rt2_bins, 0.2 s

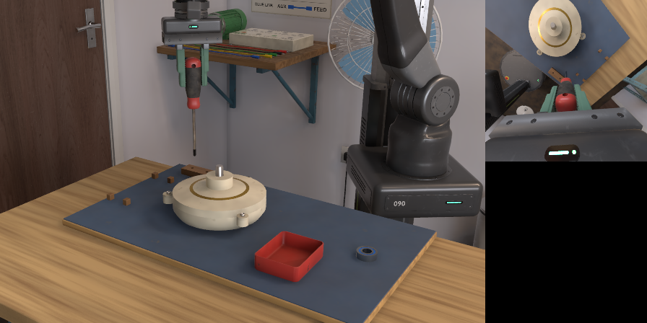R 240 -539 245, 2 1 -100, 16 -99 0, 31. Camera 1434 -517 529, -93 6 -36, 6 100 1

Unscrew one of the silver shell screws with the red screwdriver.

0 141 147 142 127 130 83 205
